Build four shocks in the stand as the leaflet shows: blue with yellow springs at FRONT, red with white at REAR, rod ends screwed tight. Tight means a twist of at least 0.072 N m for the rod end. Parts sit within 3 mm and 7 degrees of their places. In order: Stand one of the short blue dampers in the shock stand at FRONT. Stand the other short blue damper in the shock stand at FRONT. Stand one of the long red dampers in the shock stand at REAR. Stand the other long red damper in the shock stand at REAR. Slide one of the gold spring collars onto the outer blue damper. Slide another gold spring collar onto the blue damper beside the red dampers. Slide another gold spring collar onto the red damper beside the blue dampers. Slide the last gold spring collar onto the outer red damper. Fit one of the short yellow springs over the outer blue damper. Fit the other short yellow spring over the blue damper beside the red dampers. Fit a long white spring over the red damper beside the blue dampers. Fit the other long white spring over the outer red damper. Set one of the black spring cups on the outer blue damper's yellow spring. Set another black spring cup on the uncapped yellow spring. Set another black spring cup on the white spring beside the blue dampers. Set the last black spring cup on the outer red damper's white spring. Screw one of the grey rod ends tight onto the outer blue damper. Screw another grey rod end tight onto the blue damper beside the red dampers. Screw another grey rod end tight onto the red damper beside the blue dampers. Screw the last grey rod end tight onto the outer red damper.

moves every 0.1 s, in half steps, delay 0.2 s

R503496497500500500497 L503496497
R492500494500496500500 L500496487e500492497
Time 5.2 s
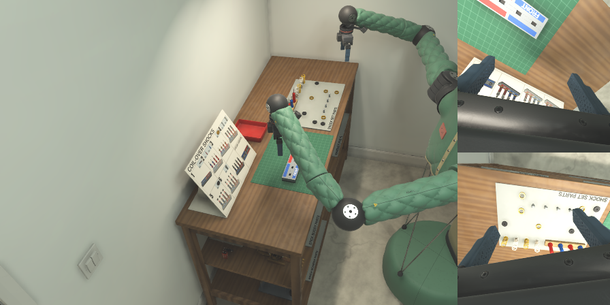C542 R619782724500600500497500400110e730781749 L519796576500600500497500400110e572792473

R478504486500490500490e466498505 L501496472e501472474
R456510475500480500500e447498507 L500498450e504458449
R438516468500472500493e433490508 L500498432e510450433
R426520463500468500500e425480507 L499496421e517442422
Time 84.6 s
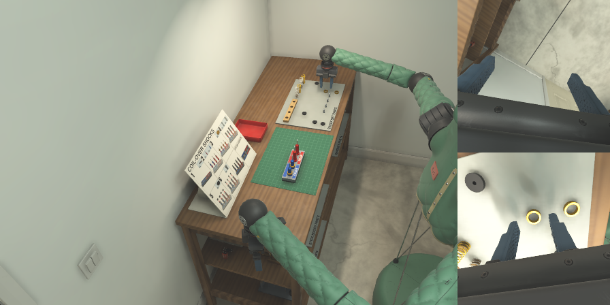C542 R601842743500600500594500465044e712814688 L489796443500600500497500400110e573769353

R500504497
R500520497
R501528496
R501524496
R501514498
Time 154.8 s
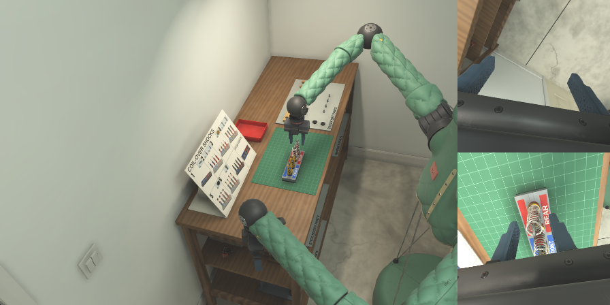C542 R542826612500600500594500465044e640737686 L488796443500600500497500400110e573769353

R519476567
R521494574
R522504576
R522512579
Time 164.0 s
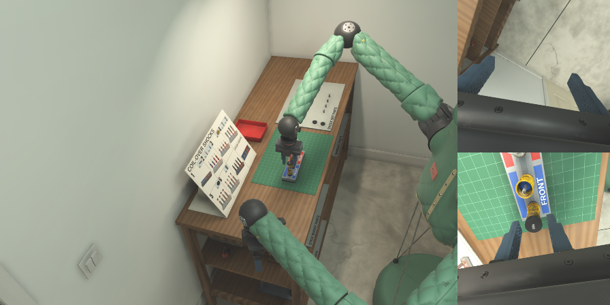C542 R530827578500600500594500465038e608720664 L488796443500600500497500400110e573769353

hold
hold
hold
R502480501
R503460503e501498498
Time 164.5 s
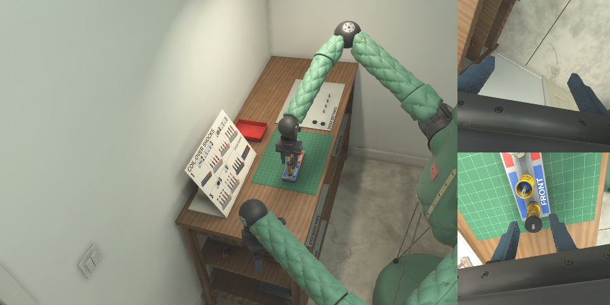C542 R530827579500600500594500465045e608720664 L489796443500600500497500400110e573769353

R508440512500504500500e515494507
R515434526500508500500e528490513
R525446548500512500500e545500528
R535470567500518500500e556516540
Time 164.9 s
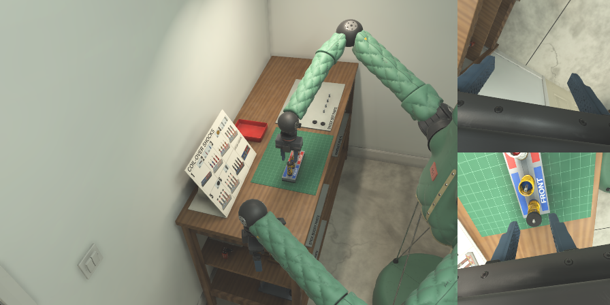C542 R530820580500600500593500464045e612718665 L488796443500600500497500400110e573769353

R539490581500520500500e559530545
R538502582500522500500e559536545
R539512581501522498500e556542542
R542516580501522498500
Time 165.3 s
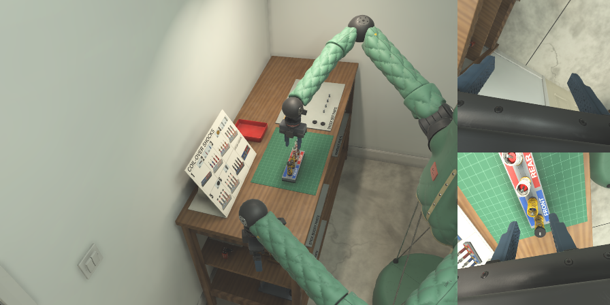C542 R535813591500600500589500454045e627721675 L489796443500600500497500400110e573769353

R544520587503524500500
R544520590502524501500
R545520591500524500500
R545520591501524498500e572588535
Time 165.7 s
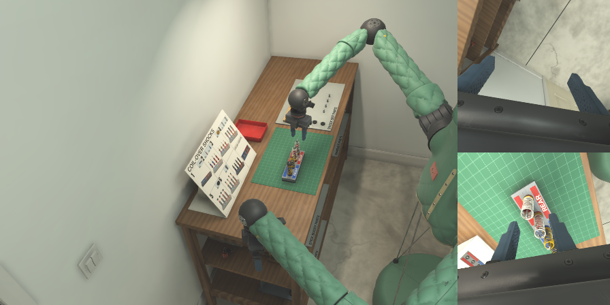C542 R545817612500600500578500438045e644733687 L488796443500600500497500400110e573769353

R545520591503524500500
R545520591503524500500
R547520593501526498500
R545520591501524498500
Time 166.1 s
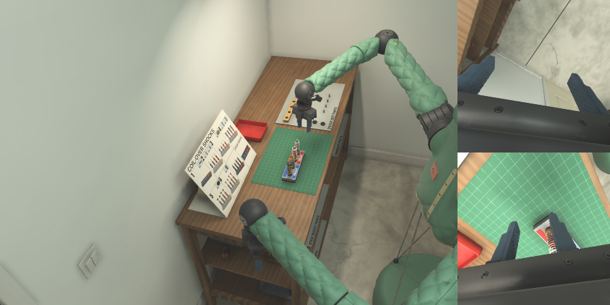C542 R555822633500600499566500425045e665756696 L489796443500600500497500400110e573769353

R542518583501522498500e555608497
R540518579501522498500e549590492
R537520574503520500500e542574488
R534526568503518500500e537562487
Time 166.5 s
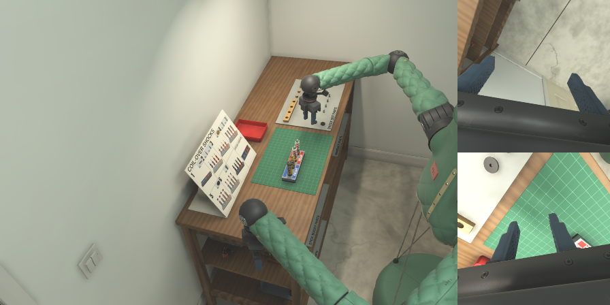C542 R564827652500600499551499414045e682787697 L489796443500600500497500400110e573769353

R532532564503516500500e534550487
R528538556503514500500e530538489
R520542538500510500500
R511536518500506500500
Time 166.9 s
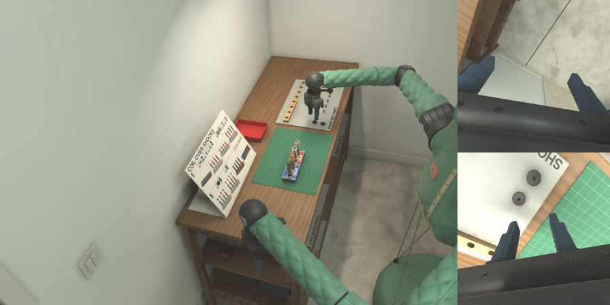C542 R570833666500600499539499408045e692806693 L489796443500600500497500400110e573769353

R505520507
hold
R501496498
hold
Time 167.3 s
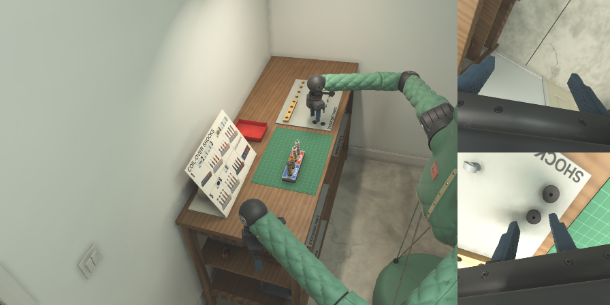C542 R574842674500600499533499406045e697812691 L488796443500600500497500400110e573769353

R503498497
R503512497
R503524497
R501524498
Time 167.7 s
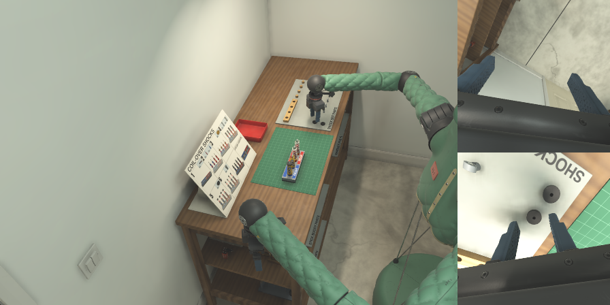C542 R574842674500600500533500406045e697812691 L488796443500600500497500400110e573769353

R501520498
hold
R503500497
R503496497500500500460
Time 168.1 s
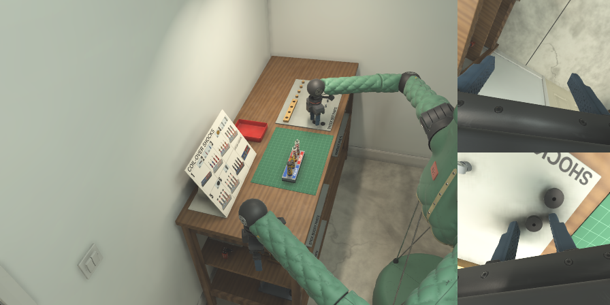C542 R574848674500600500533500406045e698813691 L488796443500600500497500400110e573769353

R501496498500500500460
R501496498500500500464
hold
hold
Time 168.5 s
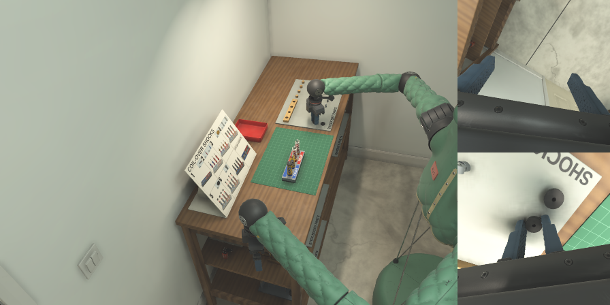C542 R574849673500600500533500406024e698813691 L488796443500600500497500400110e573769353

hold
R501478498
R501456496
R496436486502496501500
R491426471500492500500e466446518
R479428451500486500500
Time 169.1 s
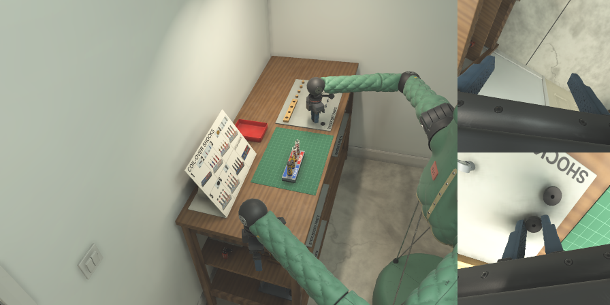C542 R573844673500600499533500406024e697812691 L488796443500600500497500400110e573769353

R469438431500480500500
R465450420500476500500
R465460415500474500500
R460466411499474502500
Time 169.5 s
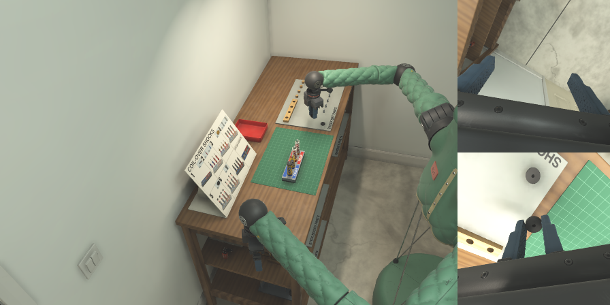C542 R569830663500600500543500410024e688800695 L489796443500600500497500400110e573769353

R460472408497474500500
R460474405497472500500e413332491
R459472407499472502500e406342478
R459474407499472502500e398360465
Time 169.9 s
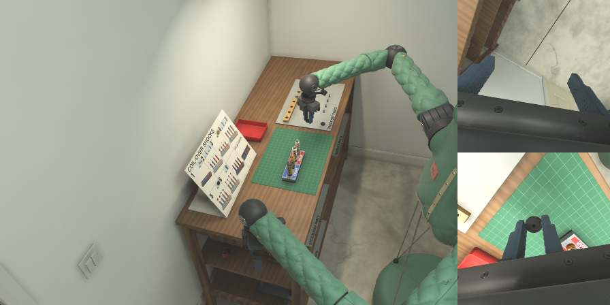C542 R560823644500600500560500420024e674771698 L488796443500600500497500400110e573769353

R457472405499472502500e395378457
R458474404499472502500
R459474407499472502500
R462476415497476500500
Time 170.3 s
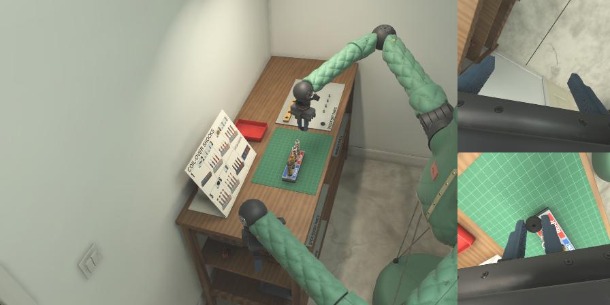C542 R550818624500600501576500434024e655742692 L488796443500600500497500400110e573769353

R467480425497478500500
R472482434499480502500
R476486442500484500500e432470460
R476494445500484500500
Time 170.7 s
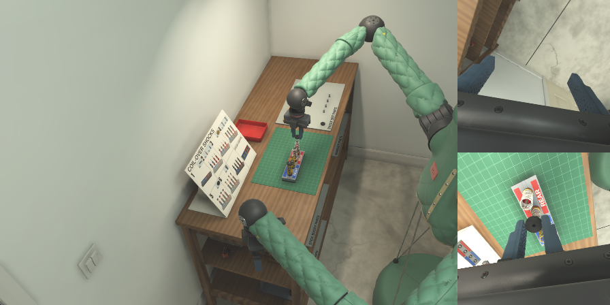C542 R541813605500600500587500450024e638725682 L488796443500600500497500400110e573769353

R476500445499484502500
R481512458499488502500
R489520472500492500500
R498514487
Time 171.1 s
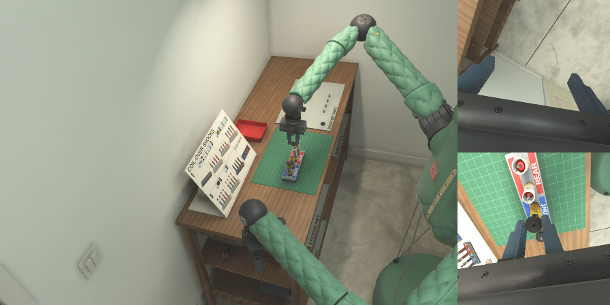C542 R536812595501600500592500460024e626719674 L488796443500600500497500400110e573769353

hold
hold
hold
hold
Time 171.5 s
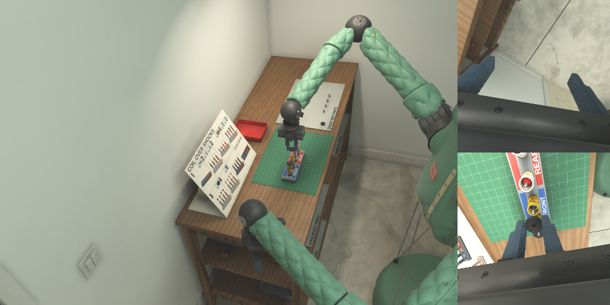C542 R534816589500600500593500464024e622718671 L488796443500600500497500400110e573769353

hold
R503512500
R503524500
R502528501
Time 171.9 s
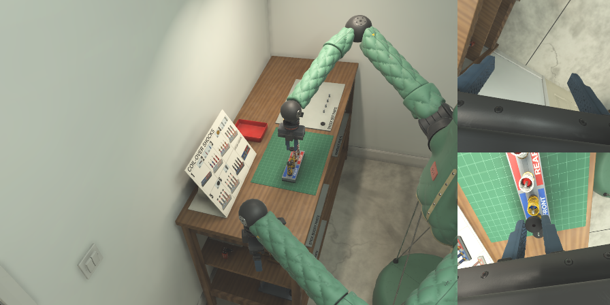C542 R534816590500600500593500464024e622718671 L488796443500600500497500400110e573769353

R502526501
R503518500
R501512498
R501510498
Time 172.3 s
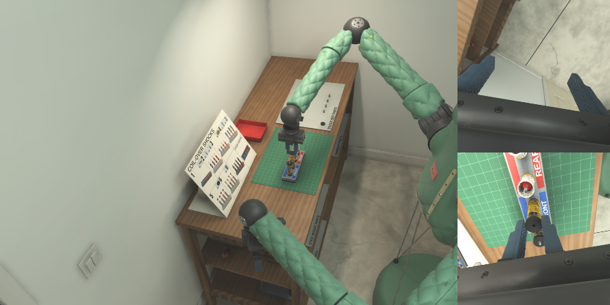C542 R534823590501600500593499464024e620720671 L488796443500600500497500400110e573769353

R503512500
R503514500
R503514500
hold
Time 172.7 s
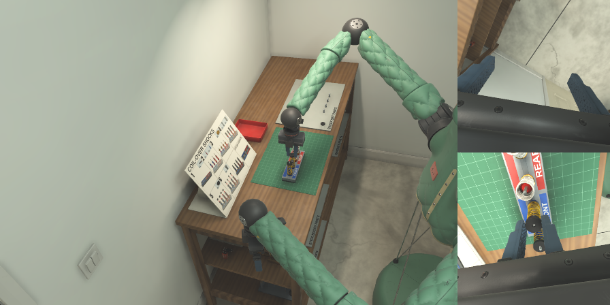C542 R534826590500600500593500464024e619721671 L488796443500600500497500400110e573769353

R501500498
hold
hold
R503500500499500502521
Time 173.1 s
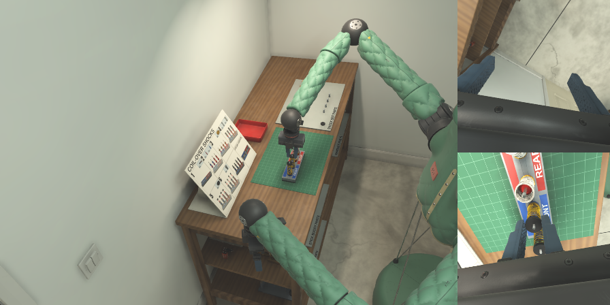C542 R534827590500600500593500464024e618721671 L489796443500600500497500400110e573769353

hold
hold
hold
hold
